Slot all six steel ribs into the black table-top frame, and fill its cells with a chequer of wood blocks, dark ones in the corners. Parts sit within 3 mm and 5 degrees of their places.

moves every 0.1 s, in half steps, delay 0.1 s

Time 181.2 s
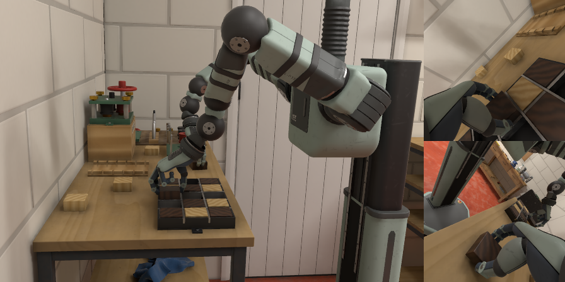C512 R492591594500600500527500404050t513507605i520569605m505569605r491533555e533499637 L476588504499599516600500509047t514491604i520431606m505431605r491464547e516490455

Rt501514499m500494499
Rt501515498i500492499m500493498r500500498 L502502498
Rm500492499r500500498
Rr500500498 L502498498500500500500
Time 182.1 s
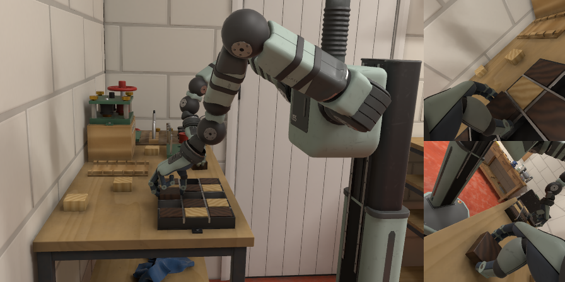C512 R492591594500600500527500404048t513508604i520568605m505568605r491534549e533499637 L476588504498598518600500509047t513491605i520431606m505431605r491464547e516490454

R502464498r500501498 L502502498t500501500i500499500m500499500
R503444482
R506430464 Li500499500
R511444433 L502486498t499500500i500499500m500498500
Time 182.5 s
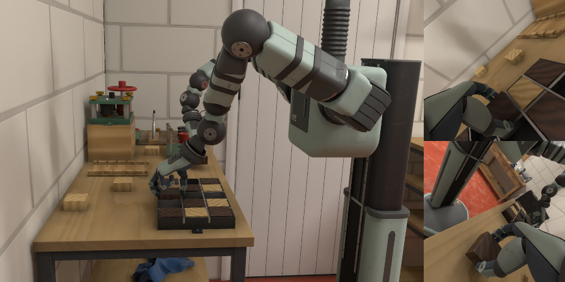C512 R492583592500600500527500404048t513508605i520568605m505568605r491536547e536495637 L476588504498598518600501509050t514494605i520430606m505431605r491464547e516490454

R515472405500502498500 L498468498t500502500i500497500m500496500
R518492393500504496500 L468464496t500506500i500494500m500493500r500501502
R518498391500506496500 L431472492t500508500i500491500m500491501r500501504
R516498389500506496500e448498463 L405482489500498500500t500509500i500490500m500490501r500501504
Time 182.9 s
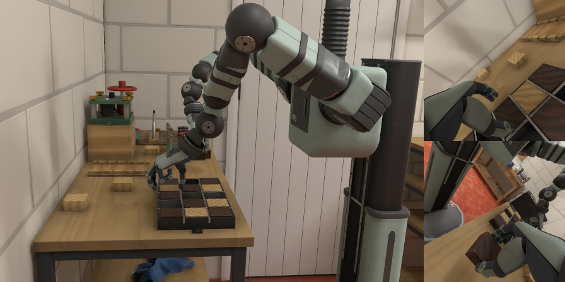C512 R496577572502600501526500403048t513508605i520568605m505568605r491536547e530492632 L471583503498598518600500509059t513497605i520425606m505425605r491465548e518488452

R516498389500508496500 L395492485t499508500i500492500m500492500r500501505
R516500391500508496500 L393498488498498500500r500501504
R518498391500508494500 L395498487r500500503
R518498389500510494500 L395498487500498502500r500500502
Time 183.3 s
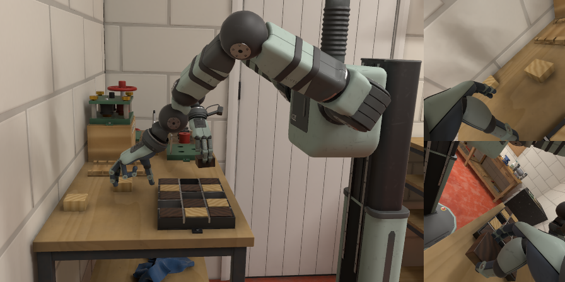C512 R499578548506600502520500402048t513508605i520568605m505568605r491536547e518490620 L448581501499598517599500511077t513506605i520416606m505416605r491466554e514494457

R516498389500510494500 L395498485500496502500
R516498389500506496500 L405502489
R516500391500506498500e455506414 L421512490
R517504399500504498500e460516420 L450520493
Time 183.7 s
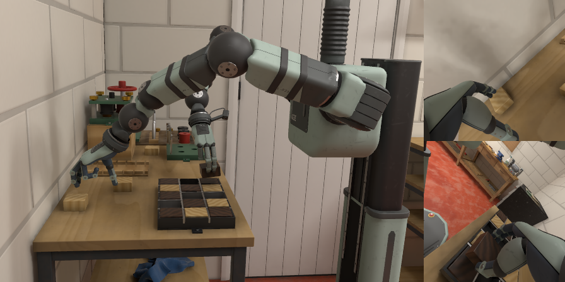C512 R503578524510599502515500401048t513508605i520568605m505568605r491536547e507490601 L426582499499598517599499512078t512506604i520416606m505416605r491466555e508505466

R516510415500504498500e468516428 L478522495
R511518445e477516447 L494514498
R507524474e484520471
R504518492e491516486
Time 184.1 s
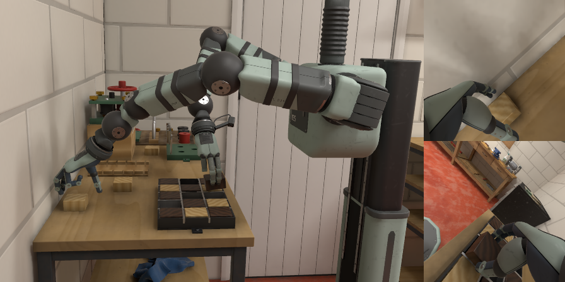C512 R505581509512599502512501401048t513508605i520568605m505568605r491536547e502493590 L421587498498598518599500512078t512506604i520416606m505416605r491466555e507510469

R502508500498500500500e496508496
hold
hold
R502504496 L502512498
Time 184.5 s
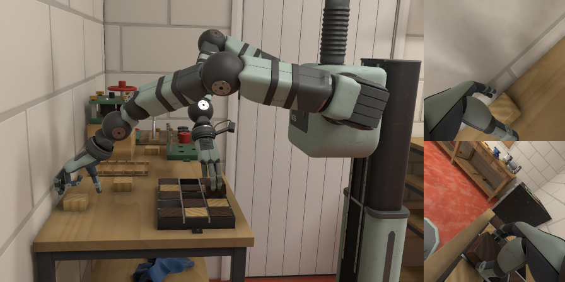C512 R505583508512599501512500401048t513508605i520568605m505568605r491536547e502494589 L421587498498598518599500512078t512506604i520416606m505416605r491466555e507510469

R502508494498500500500 L502524496498500500500
R498510494 L502526496
R496508498498502502500 L500520498
R502508500498500508500 L502512500
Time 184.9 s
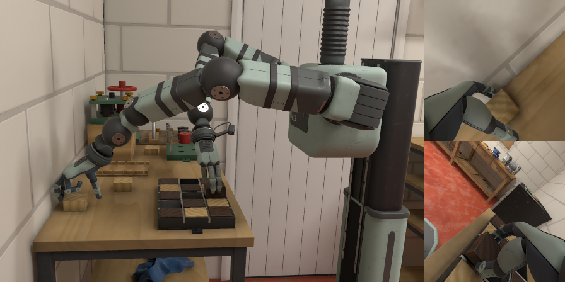C512 R505585507512599500512499401048t513508605i520568605m505568605r491536547e501496588 L420591497498599517599500512078t512506604i520416606m505416605r491466555e506514469

R506510502499500514500
R508512502499500516500 L504496500
R510510501499500514500
R508506500499500510500
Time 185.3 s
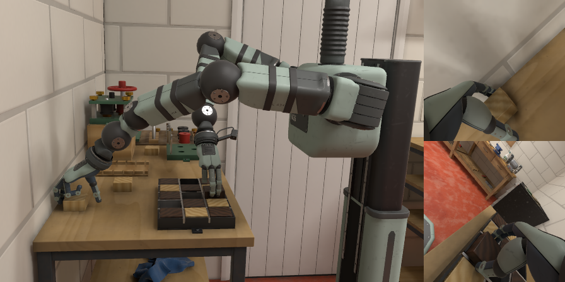C512 R505587507502600499512499401048t513508605i520568605m505568605r491536547e501495588 L420592497498599517599500512078t512506604i520416606m505416605r491466555e506514470

hold
R502500500
hold
hold
hold
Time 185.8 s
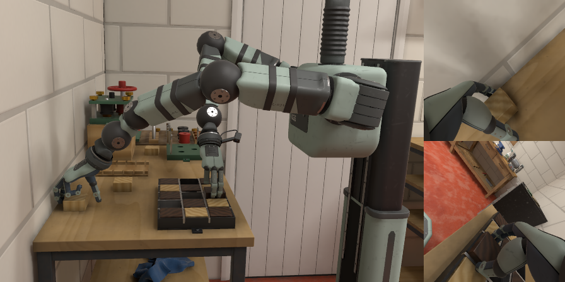C512 R506588507499600499512499401048t513508605i520567605m505568605r491536547e501495588 L420592497498599517599500512078t512506604i520416606m505416605r491466555e506514470

hold
hold
L504498500
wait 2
Rt500512499i499495499m500495498 L500498500t500498500i500501500m500502500
Rt500504500i500498500m500498500 Lt500495500i500504500m500505500
Rt500499500i500501500m500501500 L500498500t500492500i500507500m500508500
R502496500 L500498500t500490500i500509500m500510500
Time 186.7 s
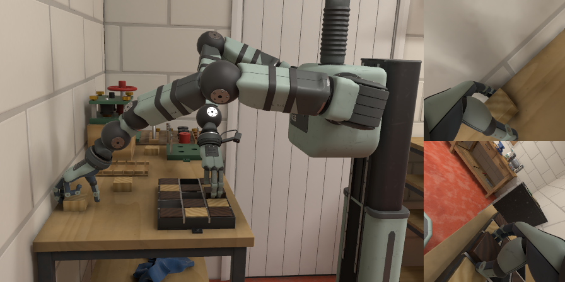C512 R506588507499600498512499401049t513507605i520569605m505569605r491536547e501495588 L420592497498599517599500512068t513501605i520420606m505421605r491466555e506515470

R502480502t500499500i500501500m500501500 Lt500489500i500510500m500511500
R498462504t500499500i500501500m500501500 Lt500490500i500510500m500507500
R483450525500504500500t500497500i500503500m500503500 Lt500496500i500503500m500505500
R464446548500510500500t500494500i500507500m500508500r500499502 Lt500501500i500498500m500501500
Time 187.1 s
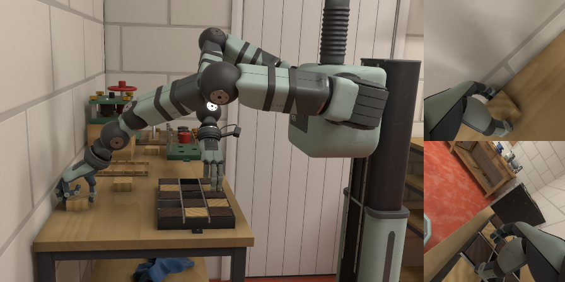C512 R504581510499600498511499401053t513505605i520570605m505570605r491536547e504491591 L420592497498599517599500512049t513492605i520430606m505430605r491466555e506515470

R446462569500516500500t500492500i500510500m500510500r500499504 Lt500495500i500501500m500503500r500500499
R436484579500522498500i500508500m500508500r500499506e526504575 L502498500t501489499i499504499m500505499r500500497
R432494584500528498500t500498500e524516571 Lt501485498i499506499m500507498
R432498584500534500500r500499504e525514565
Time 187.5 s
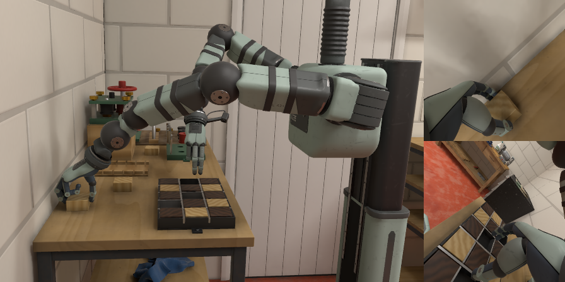C512 R490576526500600498495498400070t513497605i520580605m505580606r491534553e510490608 L419592497498599517599500512047t513490605i520430605m505430605r491466553e506515470

R434500584502538500500e527512557 Lt500485498i500508499m500509498r500500498
R434500584502538500500 L504494498i500508500m500509499r500500498
R438498585500538500500 L504482498r500500498
R440498587502538500500 L506464500r500500498
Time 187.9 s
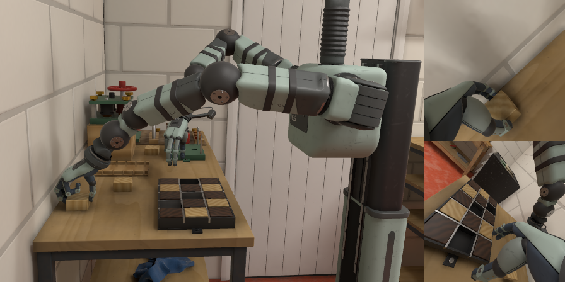C512 R475576544500600498467498406070t513498605i520580605m505581606r491533555e517492620 L419591497498599517599500512047t513490604i520430605m505431605r491466551e506514470

R443498591502540500500 L516440501
R449498593502538502500 L532428500r500499498
R455498594500538502500 L564444503e520432461
R459498596500538500500 L593468509498500500500e524438455
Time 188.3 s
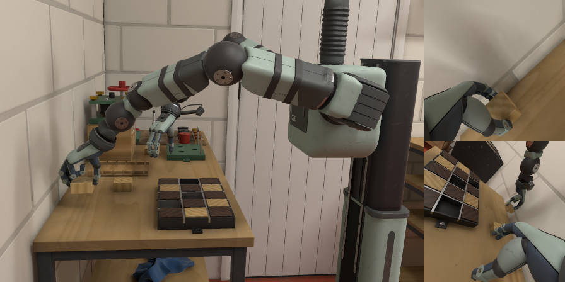C512 R463576565499600499441499420070t513498605i520580605m505581606r491533555e524495628 L427579498497599516599500512047t513490604i520430606m506431605r491465548e510500464

R465498598502538500500e526520531 L607486512496500498500r500499499
R467498600502538500500 L611496514496500498500
R471500604500540500500 L613500514494500498500
R477498605500540500500 L613500514492502498500
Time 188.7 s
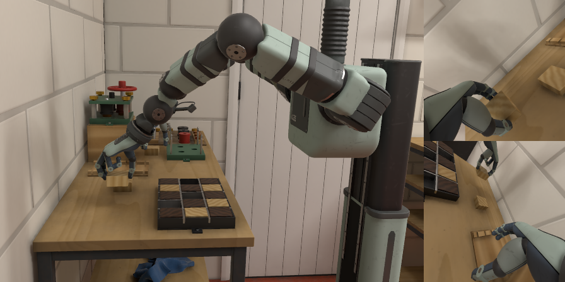C512 R455576588500600499420499441070t513498605i520580605m505581606r491533555e530499635 L450577502497599513599501512047t513490604i520430606m506431605r491464548e516489458

R483498603502538500500 L611502512492502498500
R485498605502538500500 L611500512494502496500
R486498607502538500500 L611500514494500496500
R486500607502538500500 L609502512494500498500
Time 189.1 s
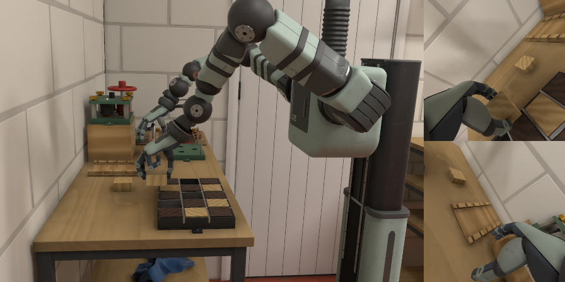C512 R450576611500600500406500466070t513498605i520580605m505581606r491533555e536502640 L474577505499600508599501511047t513490604i520430606m506431605r491464548e520481461

R487504605502534500500e507518510 L597508511e506486534
R487510603502530500500 L581514510498500498500e500496534
R490528583500522500500 L550522505498500498500
R491542559500516500500 L524526501
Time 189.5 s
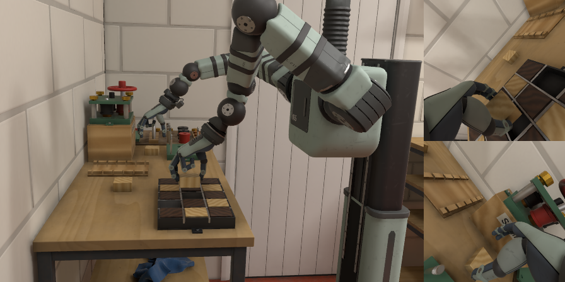C512 R447579633500600500401500487070t513498605i520580605m505581606r491533555e537506642 L490580507499600505599501511047t513490604i520430606m506431605r491464548e521479468

R496542532502510500500 L510518497
R501530510502504502500
R504514500
R504504498
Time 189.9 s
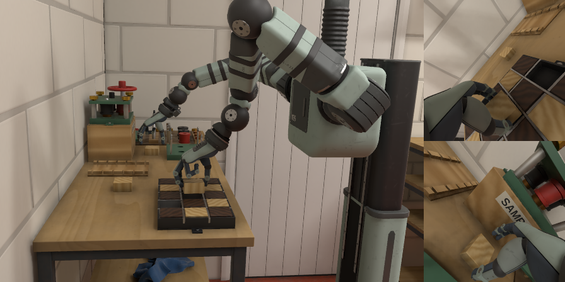C512 R446587637500600500400500492070t513498605i520580605m505581606r491533555e535509641 L491582507499600505599500511047t513490604i520430606m506431605r491464548e520480470

L502498500
hold
hold
hold
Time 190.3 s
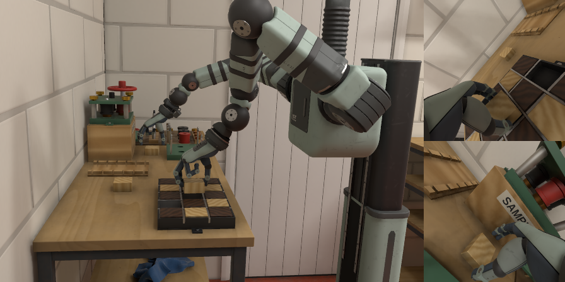C512 R446587637500600500400500492070t513498605i520580605m505581606r491533555e535509641 L491582507499600505599500511047t513490604i520430606m506431605r491464548e520481470

R506496498 L502500498
hold
R504496498
hold
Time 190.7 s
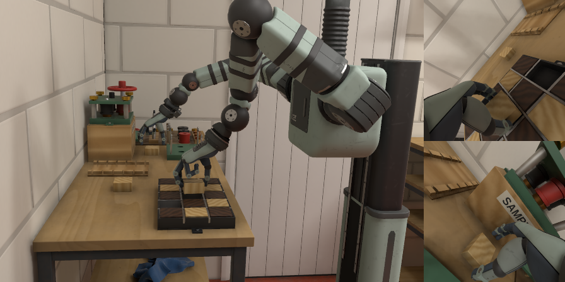C512 R446587637500600500400500492070t513498605i520580605m505581606r491533555e535509641 L491582507499600505599500511047t513490604i520430606m506431605r491464548e520481470

hold
R502508496t500503500i500496500m500497500 L500506494500502500500
R500518494t500506500i500493500m500493500 L500514492
R500522496t500509500i500490500m500491500 L500514496
R502518498t499511500i500494500m500490500 L500510500502500498500
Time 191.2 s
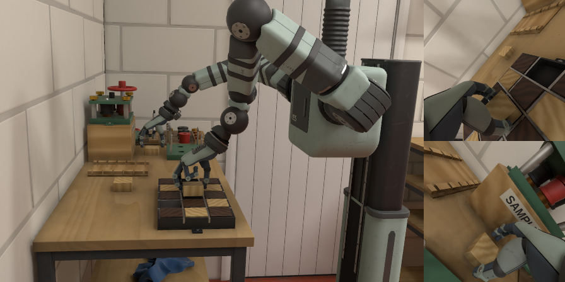C512 R446590637500600500400500492058t513504605i520573605m505574606r491533555e534510641 L490585506499600505599500510047t513490604i520430606m506431605r491464548e518483469

R504510500t499504500i500495500m500495500 L502510500508500500500
Rt500503500i500496500m500495500 L504510496512500501500
Rt500503500i500498500m500498499 L504508492516500503500
Rt501510499i499496500m500496499r500501498 L501506490516500503500
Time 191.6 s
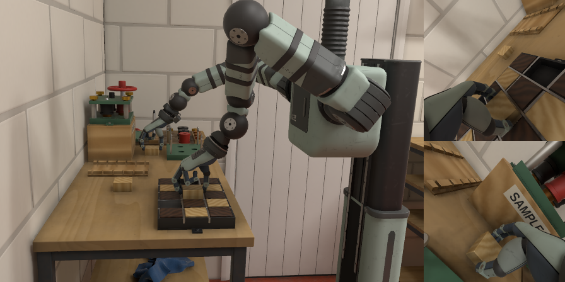C512 R446592637500600500400500492050t513507605i520569605m505569606r491533555e533510641 L490587506499599513599500510047t512490604i520430606m506431605r491464548e517485464

Rt501515499i499494500m500494499r500500497
R502498498
Rt501515498i500492499m500492498r500500498 L504498500
Rr500500498
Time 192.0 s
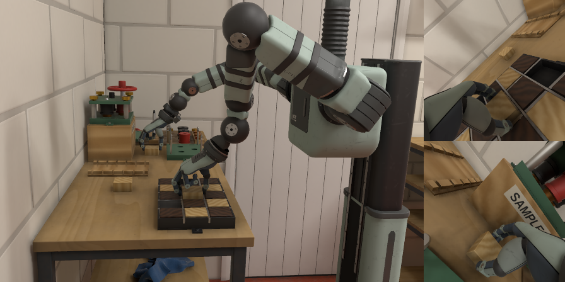C512 R446592637500600500400500492048t513509605i520569606m506569605r491534552e533510641 L490587506498599517599500510047t512490604i520430606m506431605r491464548e517486461

R502496498r500500498 Lt501489499i500505500m499507499
R502480498 Lt500496500i500502500m500502500
R504460496m499493499r500501498 Lt500501500i500499500m500499500
R507438482
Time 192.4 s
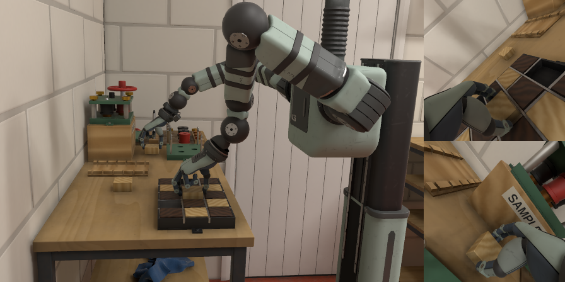C512 R446588637500600500400500492047t513509604i520569605m505569605r491534550e534509641 L490587506498599517600500510049t512492604i520430606m505430606r491464548e517486461

R510430461 L502496498i500499500m500499500
R516448429r500501498 L502482498t500501500i500499500m500499500
R523474401 L502466492t500503500i500497500m500497500
R524490391502500500500e487484489 L502462464500502500500t500507500i500494500m500494500r500501502
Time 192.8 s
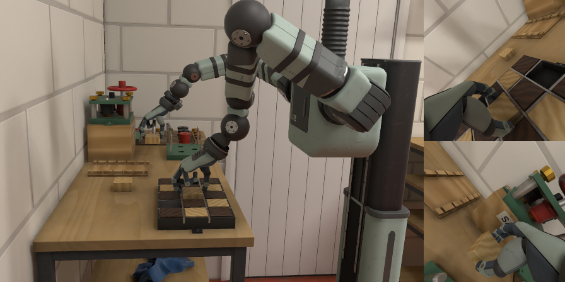C512 R449578623500600501400500492048t513509604i520569605m505569605r491535547e537504641 L490584505498599517599500510052t512493604i520428606m505428606r491464548e519483459

R524494389 L500466432500506500500t500509500i500491500m500491500r500501504
R526496386504498500500 L499474408498510500500r500501505
R528496388 L499482398496514502500r500501505e565522358
R532498390504498502500 L501482396494520502500r500501504e583538354
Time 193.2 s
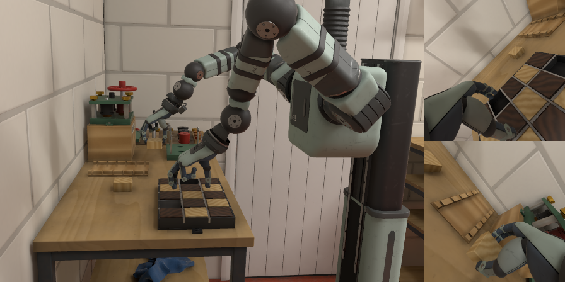C512 R455577599500600503400500491047t513509604i520569605m505569605r491535547e531498635 L490578487499599515600500503070t512502604i520419606m506420606r491466553e530483434

R537498394506498502500 L501482398492526502500
R541496396504496500500 L501482398492530502500
R545496398504496500500 L501484396490534503500
R549498399506498502500e447464415 L501484396490536503500
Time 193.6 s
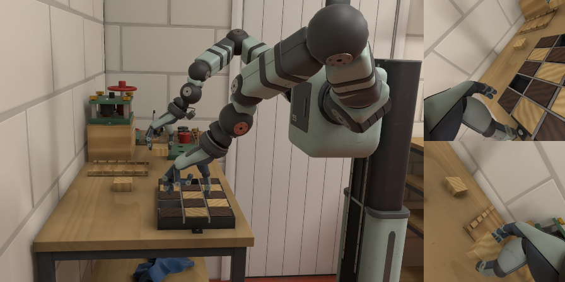C512 R463577576499600507401500489047t513509604i520569605m505569605r491535547e521489622 L490575465501599510598501481070t512502604i520419606m506419606r491467555e554494408

R553498399506498502500e449466401 L501482398490538503500
R555498403 L501482400490536503500
R557498407502500500500 L501484402490530503500
R559498407502500500500t499515498m500493499r500501500 L501484402492526502500
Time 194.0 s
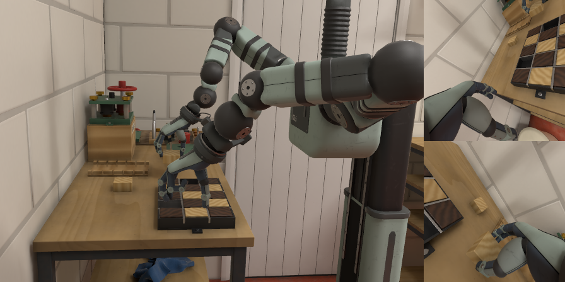C512 R475577555499599511401500488047t513509604i520569605m505569605r491535547e512481599 L490571443501600504590501457070t512502604i520419606m506419606r491467555e571506400

R559500407502498500500 L501482402492522502500
R554506419 L502484418494516500500e512524493
R547514433500500500500 L501486434496512500500
R528522460 L502492454496506500500
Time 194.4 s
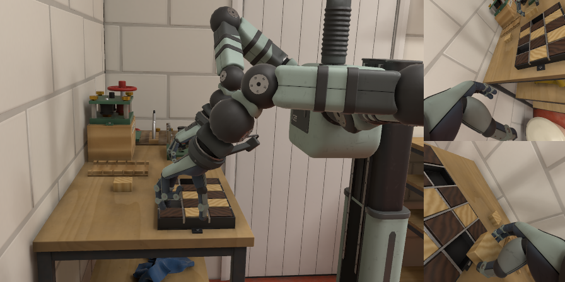C512 R487579537499599513401500487047t511509604i520569605m505569605r491536547e510478573 L490569424500600502584501445070t512502604i520419606m506419606r491467555e575512398

R513526483t502515499m500492499e486524461 L500492470
R504516498e489520485 L501494488
R502504502 L502496498
hold
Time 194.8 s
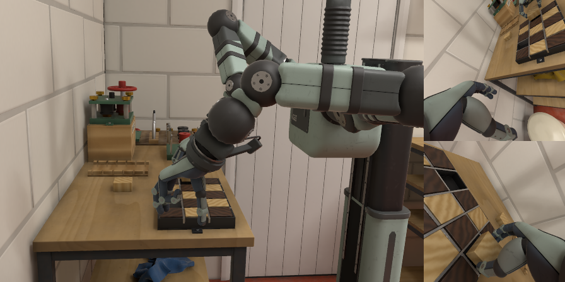C512 R488583535499599512401500488047t512509605i520569605m505569605r491536547e508481568 L489568420500600500583500444070t512502604i520419606m506419606r491467555e575512398

hold
hold
hold
R500500504 L502498504
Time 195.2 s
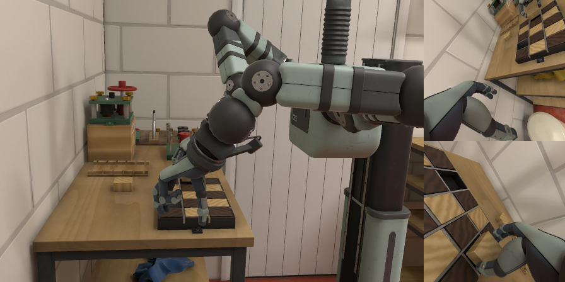C512 R488583534499599512401500488047t512509605i520569605m505569605r491536547e509481568 L489568420500600500583500444070t512502604i520419606m506419606r491467555e575512398

R500500506 L502498506
R500500506
L502498504
hold
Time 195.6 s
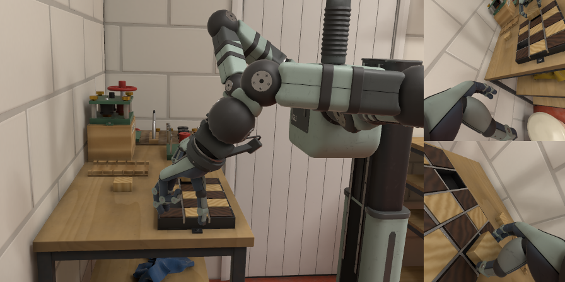C512 R488583535499599512401500488047t512509605i520569605m505569605r491536547e508481568 L489568420500600500583500444070t512502604i520419606m506419606r491467555e575512398

hold
R500506500502502500500
R500512498504502500500
R502514494
R502510494500500500500
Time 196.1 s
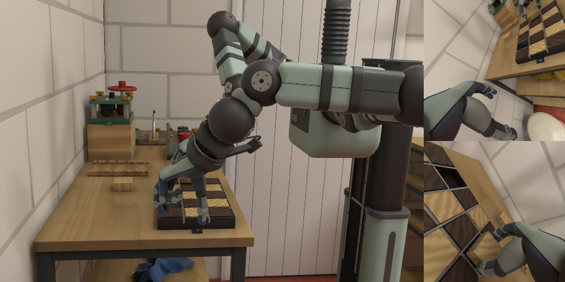C512 R488585535499599514401501489047t512509605i520569605m505569605r491536547e508483565 L489568420500600500583500444070t512502604i520419606m506419606r491467555e575512398

R502508502494500500500
R502510508486500499500 L502496504
R503512510484500497500
R503510510486500499500
